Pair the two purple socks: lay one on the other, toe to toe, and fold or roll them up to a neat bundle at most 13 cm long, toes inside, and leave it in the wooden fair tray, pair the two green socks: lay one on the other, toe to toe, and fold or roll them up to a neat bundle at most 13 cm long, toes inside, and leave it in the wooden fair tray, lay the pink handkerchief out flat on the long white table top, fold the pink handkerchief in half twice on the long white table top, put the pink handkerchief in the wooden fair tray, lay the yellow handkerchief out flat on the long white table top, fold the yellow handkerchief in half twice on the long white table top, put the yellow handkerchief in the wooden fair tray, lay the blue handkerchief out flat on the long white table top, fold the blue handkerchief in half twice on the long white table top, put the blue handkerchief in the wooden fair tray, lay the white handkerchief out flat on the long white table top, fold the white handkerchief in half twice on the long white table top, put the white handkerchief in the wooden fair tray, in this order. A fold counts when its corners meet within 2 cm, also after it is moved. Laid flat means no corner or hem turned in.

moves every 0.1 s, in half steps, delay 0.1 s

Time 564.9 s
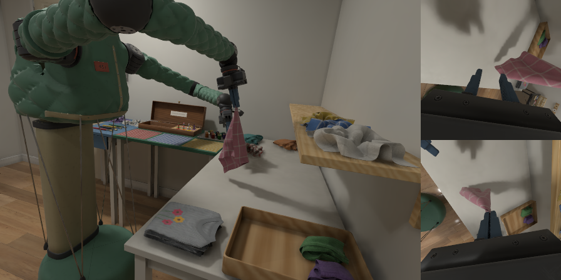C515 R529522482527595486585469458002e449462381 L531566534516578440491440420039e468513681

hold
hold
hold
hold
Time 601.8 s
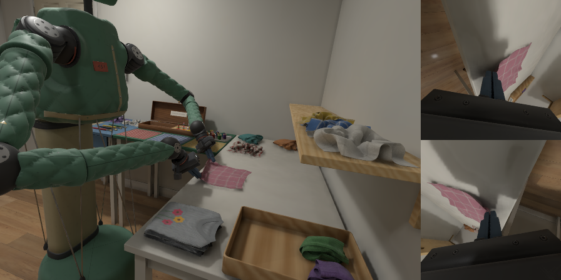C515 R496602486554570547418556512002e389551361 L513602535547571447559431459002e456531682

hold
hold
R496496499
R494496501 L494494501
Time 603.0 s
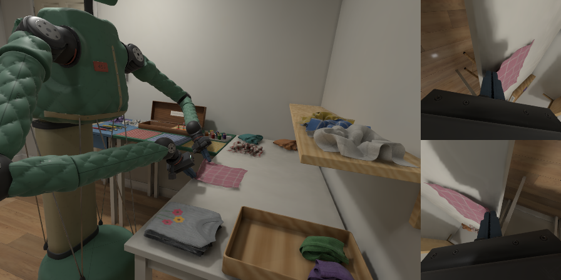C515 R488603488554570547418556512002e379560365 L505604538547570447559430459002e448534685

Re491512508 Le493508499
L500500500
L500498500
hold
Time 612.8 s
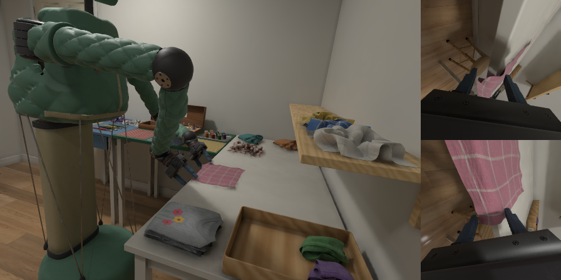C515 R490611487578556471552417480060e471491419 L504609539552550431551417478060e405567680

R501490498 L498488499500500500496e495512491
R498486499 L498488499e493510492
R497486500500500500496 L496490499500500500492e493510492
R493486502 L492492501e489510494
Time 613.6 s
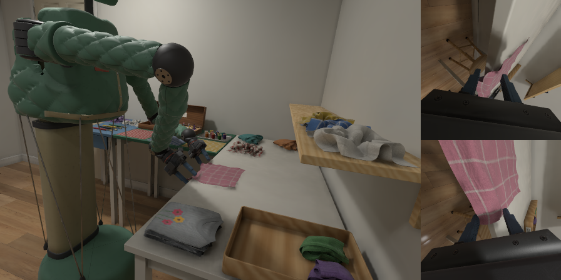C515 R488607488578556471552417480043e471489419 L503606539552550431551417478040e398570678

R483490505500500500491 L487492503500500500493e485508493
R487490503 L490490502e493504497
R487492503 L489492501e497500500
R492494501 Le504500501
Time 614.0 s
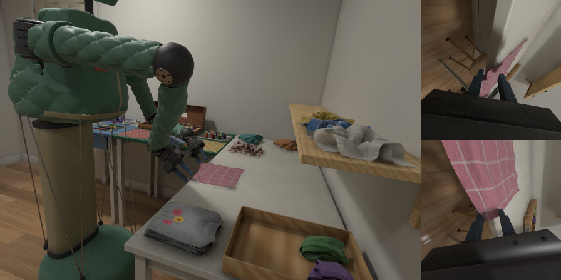C515 R485606489578556471552417480034e471489419 L500605540552550431551417479033e393572677

hold
hold
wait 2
R492500501501500498510 L497500500503500503510
R485504503 L494502501505500507500
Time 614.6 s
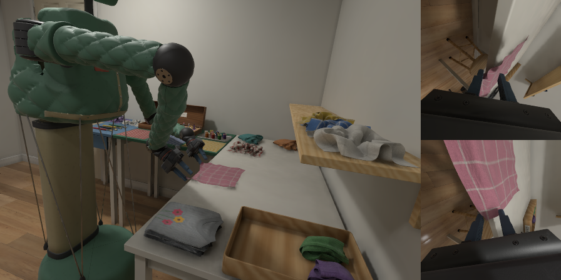C515 R485605489578556471552417480034e471489419 L500605540552550431551417479033e393572677

R475500506500500500500 L483496505505500509500
R467494509500500503500 L471490510506502512510e524472524
R463486511502500504500 L464480512506504515500e529460534
R470482509502500507500 L469472513507506513500
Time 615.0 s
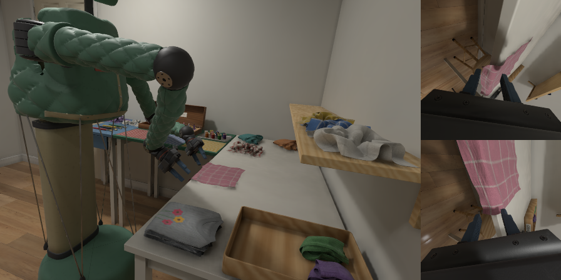C515 R480606491577556471553417480044e472491420 L497605542548556432556421476044e395570679

R483474505504500514500 L479464506512502517500
R494464501508502522495 L495458503518498519495
R503452497511504524500e485434452 L504446498521496522500e573496489
R507444498511504527492e482426452 L510440498522496520492e587494485
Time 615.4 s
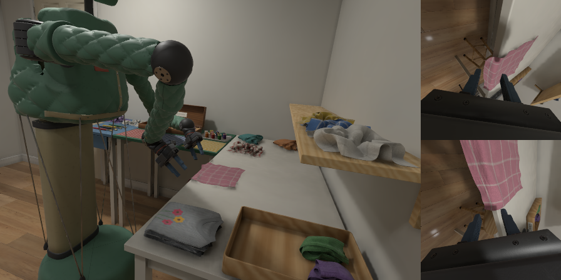C515 R477600492570567473562425476042e470482413 L494597544539568438567433468044e405564682

R513444497511504527500e478428451 L514444496521496522500e591498476
R515452494511502527500 L517456495522494520500e592506466
R526462490513500526500 L528468491526492519500e594516450
R537470486517500524500 L540478486529492515500
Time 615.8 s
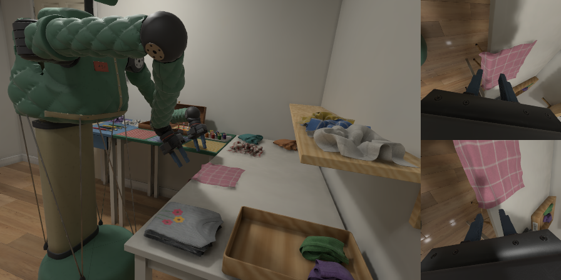C515 R480590491554581478575441469036e464468403 L497587543530582452577449461036e423565676

R555476480518500522500 L556482478528492513500
R570478474518498522500e463462447 L568484473528490513500
R582480468520498524500e465460454 L579486469528490513500
R586482469518498525500 L585488468528490513500
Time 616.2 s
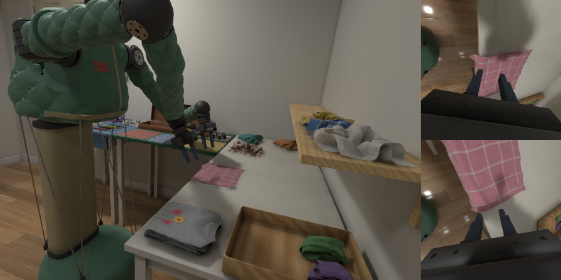C515 R490586488542590487582456464036e458462394 L508584539524592469583464458036e439569663

R582486471517498524500 L581490470528490513500
R578490473518498522500 L577492472528490513500e598492404
R570498474512498520500 L568498473521494512500e591468435
R566502476508498519500 L565502473513496513500e589446459
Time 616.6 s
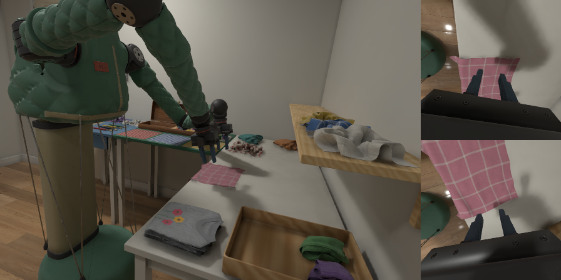C515 R509583482525597500589477461036e453457387 L526583533516598490589481458036e460570643

R562510481505498519500 L563510476507496513500e583438474
R560516479505500519500 L562516478504496514500e575442471
R559522478505498517500 L559520478504496514500e556464456
R553522479503498515500 L555520480506498512500
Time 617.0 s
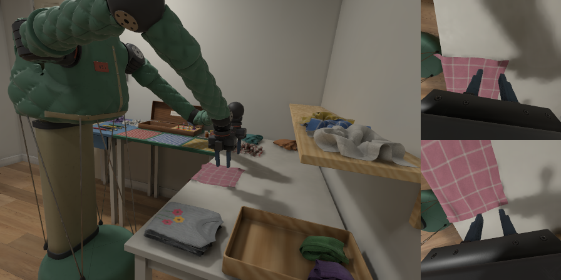C515 R524586476509599505592494460036e456462389 L541587527505600498592495460036e479556635

R531516487502500510500 L533514485504498508500
R509504495
hold
hold
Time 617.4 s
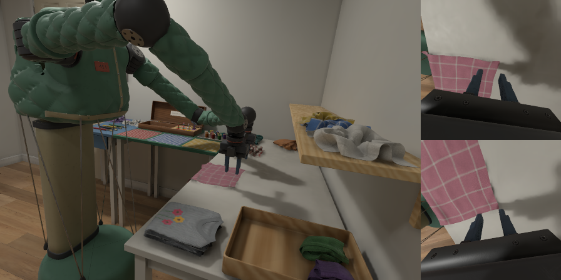C515 R531590474503600507592500461036e457466391 L548589525500600501592500462036e482556631

hold
L500498497
hold
L500498497
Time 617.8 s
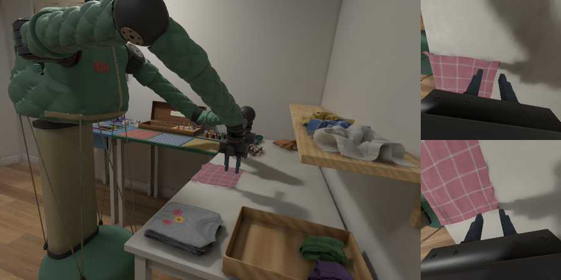C515 R530589474503600507592499461036e457466391 L548589525500600500592500461036e482556631

R498496499 L498496499
hold
hold
hold
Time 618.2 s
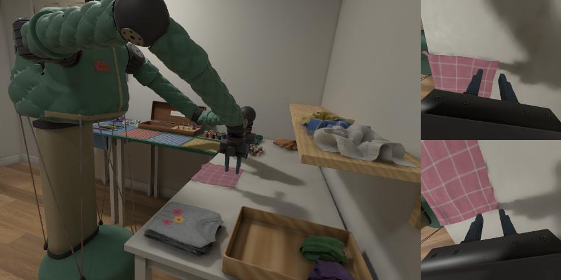C515 R531589474503600507592499461036e457466391 L548589525500600500592500461036e482556631

R501526496496496502497 L504524498500498500497
R504552495492492504495 L508552496500496500495
R504562495491492505500 L507562498500496500500
R504550495492492504500 L504550498498496499500
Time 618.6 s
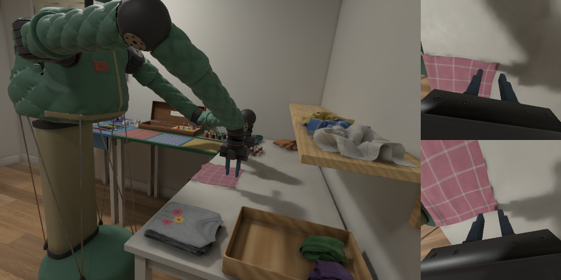C515 R531596474501600503593500464031e460471395 L549596525500600500593500463031e480558629

R500540497 L500540500
R496530499 L497528497
R494516498 L497516497
R497504497
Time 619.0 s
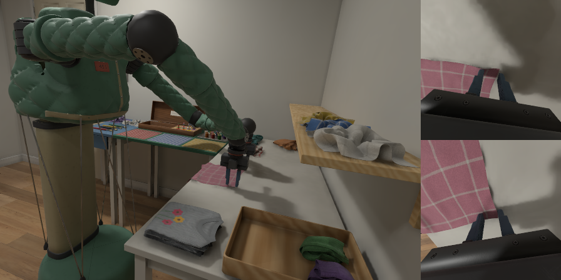C515 R532605473500600500594500467031e461476397 L549605524500600499593500464031e478561629

Re508508512
hold
hold
hold
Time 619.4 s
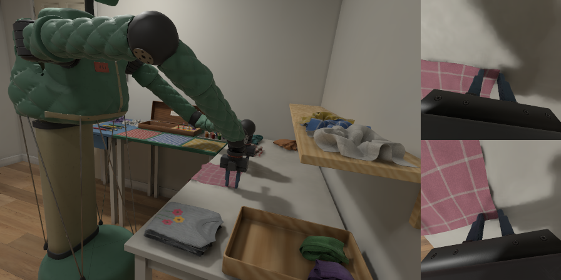C515 R532606473500600500594500467031e462475398 L550605524500600500593500464031e479561629

hold
R496496499 L496496499
R494494501 L494496501
hold
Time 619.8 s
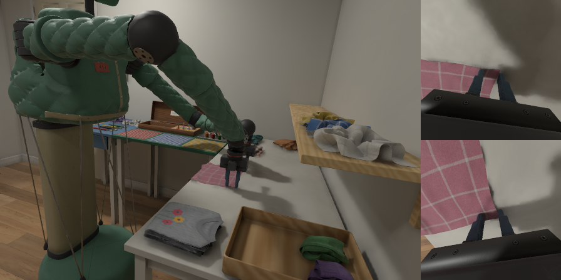C515 R532605473500600500594500467031e462475397 L549605524500600500593500464031e478561629

L497496500
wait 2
R498498499
R498500499 L498500499
R497502500 L497502500
R497504500 L497504500
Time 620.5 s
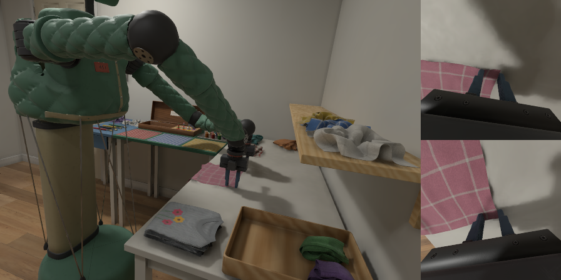C515 R532605473500600500594500467031e462475398 L549605525500600499593500464031e478561629

R498502499 L498502499
R498502499 L497502497
R498502499 L497504497
R497504497
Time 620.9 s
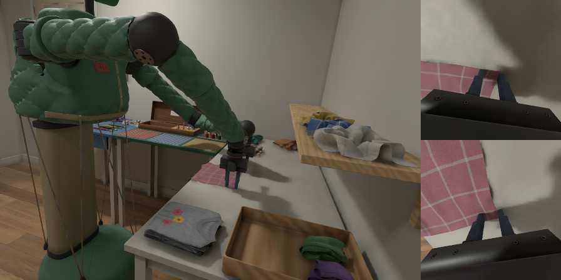C515 R532606473500600500594500467031e462476398 L549606525500600500593500464031e478561629

hold
hold
R496504499500500500494 L496504499500500500494
R492504501 L492504501
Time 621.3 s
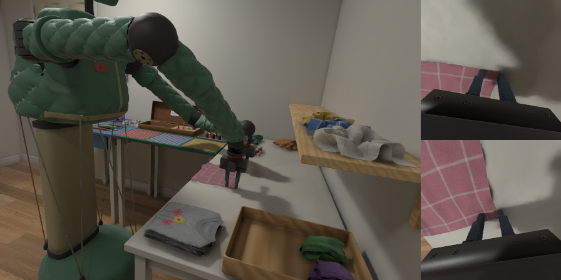C515 R532606473500600500594500467031e462476398 L549606525500600500593500464031e478561629

R489504501500500500490 L487504503500500500490
R487502503 L487502503
R489502501500500500493 L490502502501500498494
R489502501 L490502502
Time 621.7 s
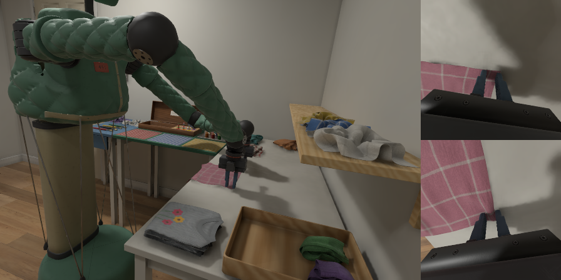C515 R530606474500600500594500467015e462476398 L548606525500600500593500464015e478562630

R489502501500500500495 L490502502500500500495
R489502501 L490502502
R492502501500500500497 L492502501500500500497
R493502499
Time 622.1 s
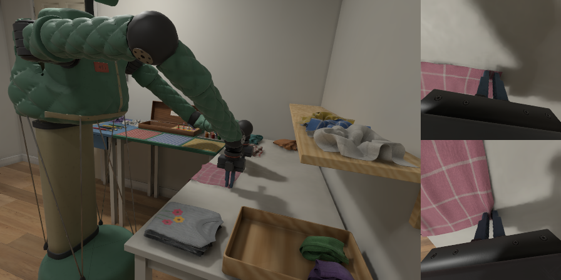C515 R529606474500600500594500467004e462475397 L546606526500600500593499464004e477562631

R496502499500500500495 L494502501500500500495
R496502499
hold
R496504499
hold
R496502499
hold
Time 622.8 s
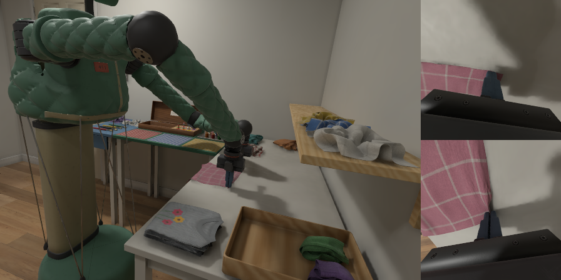C515 R529606475500600500594500467002e462475397 L546606526501600500593499464000e477562631

hold
L500494497502500501510
L504490495502498501517
L508490493
L509494495502500501508
L511496496
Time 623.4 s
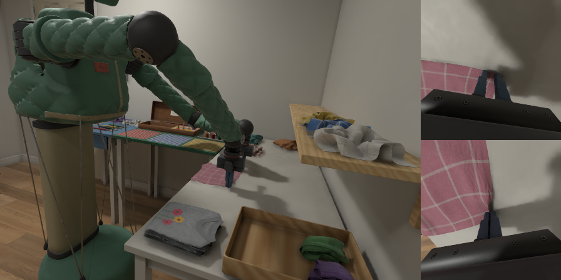C515 R529606475500600500594500467002e462475397 L547606525500600500594500465017e478562630

L511496496500500500509
L508496496
hold
L500500497
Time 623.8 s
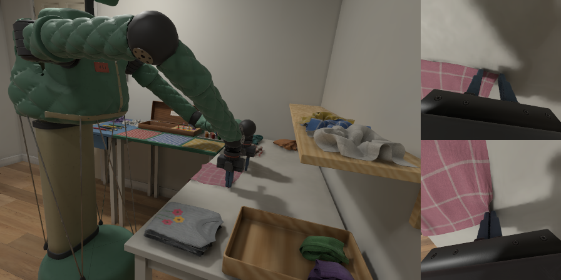C515 R529606475500600500594500467002e462475397 L550605524499600500594501465034e479561628

L498502499
L498502499
hold
hold
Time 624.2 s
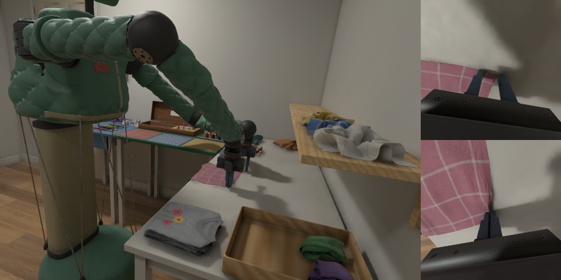C515 R529606475500600500594500467002e462475397 L550606524499600500594501465034e479561628

hold
hold
L498500499
L498502499
L498504499
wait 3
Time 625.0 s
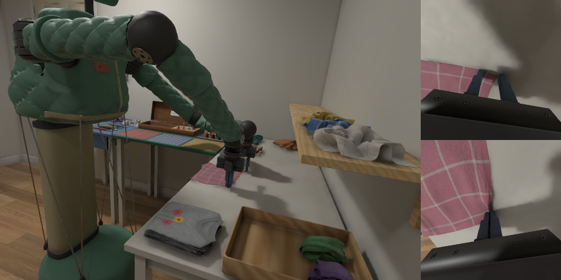C515 R529606475500600500594500467002e462475397 L550606524499600500594501465034e479561628

hold
L496504499500500500494
L492504501
L487502503500500497489
L487502503
L487502503500500500493
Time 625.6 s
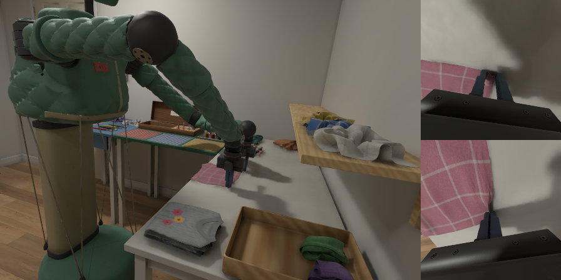C515 R529606475500600500594500467002e462475397 L549606525499600500594501465023e479561629

L489504504
L490504502500500500495
L490502502
L493502502501500498497
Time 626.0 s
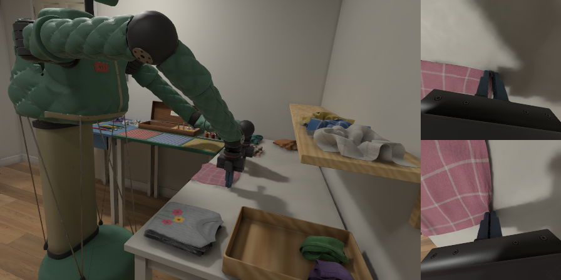C515 R529606475500600500594500467002e462475397 L547606525499600500594501465010e478562630

L493504502
L494504501500500500495
L494502501
hold
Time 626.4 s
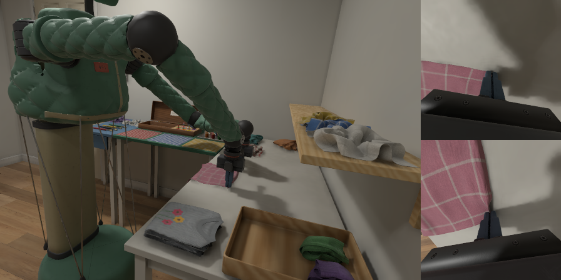C515 R529606475500600500594500467002e462475397 L547606525499600500594501465002e477562630

hold
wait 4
R503496497 L503496500
R507490495 L507492498
R512486494 L512486494501502498500
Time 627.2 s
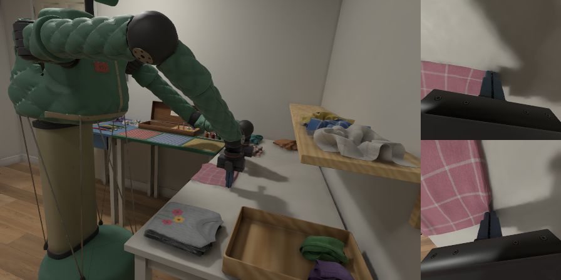C515 R529606474500600500594500467002e462475397 L547606525499600500594501465002e477562630

R516486493 L515484494
R519488492500500497500 L518486494498500496500
R520490491 L522490492495500496500
R524492489499500494500 L526492490495502496500
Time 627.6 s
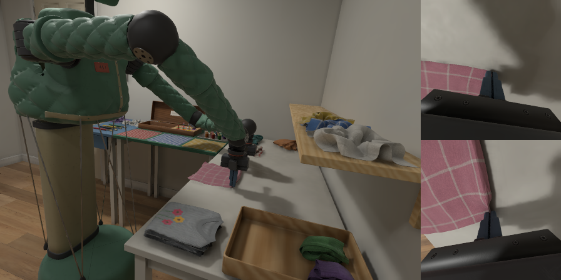C515 R533604473501600500594499467002e462475397 L551604524501600500593499465002e479561629

R531492487501500493500 L531492487495502496500
R534494486501500493500 L534494486497500495500
R538494485501500493500 L538494485497500495500
R541496484 L541494484497502495500
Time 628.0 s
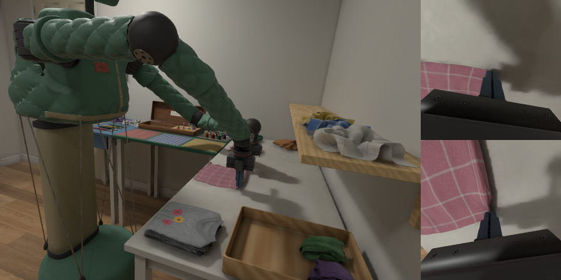C515 R541603470505600501594495467002e462476398 L560603521504600496593495464002e482559625

R541494484501500496500 L540494486
R526496490501500496500 L526494490497500497500
R508496496
hold
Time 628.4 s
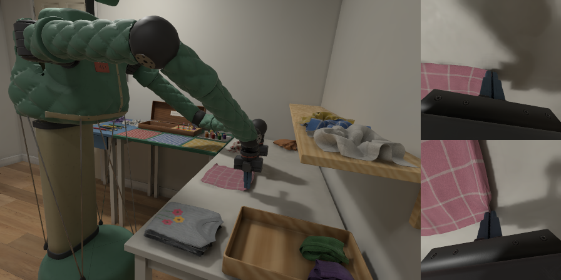C515 R548603468508600501594493466002e462477398 L566603519505600494593493463002e484558622

hold
hold
L498498499e510494488
Le522472498
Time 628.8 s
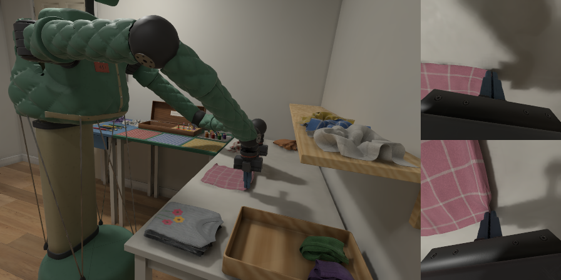C515 R547603468508600501594493466002e462477398 L565603519505600494593493463002e484558622

Le532454508
Le537444512
Le535446508
Le535444505
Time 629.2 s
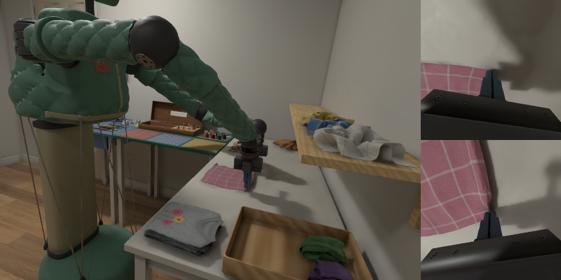C515 R547603468508600501594493466002e462477398 L566603519505600494593493463002e490547627

Le533446501
L498496499e532444498
Le532444495
Le532444492
